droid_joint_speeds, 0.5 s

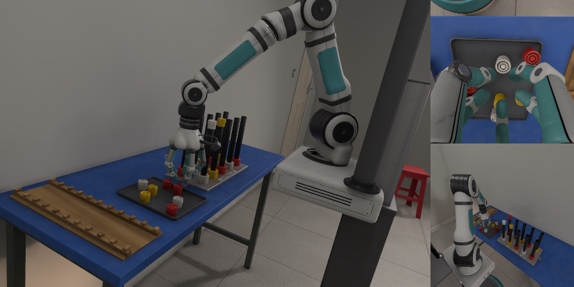R joints -36 20 118 0 42 1, 427 269 115, 0 -1 -100, 81 58 -1, 39, tips 0 -27 146, 26 -8 147, 16 22 146, -16 22 146, -26 -8 146. Torso joints 606. Base. Camera -24 1056 475, 40 -88 -26, -88 -45 17

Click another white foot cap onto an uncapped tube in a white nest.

[-0.01, 0.09, 0.00, 0.00, -0.09, 0.01, 0.76, 0.000, 0.000, 0.000, 0.000, 0.000, 0.000, 0.000, 0.000, 0.000, 0.000, 0.000, 0.000, 0.000, 0.000, 0.000, 0.000, 0.000, 0.000, 0.000]
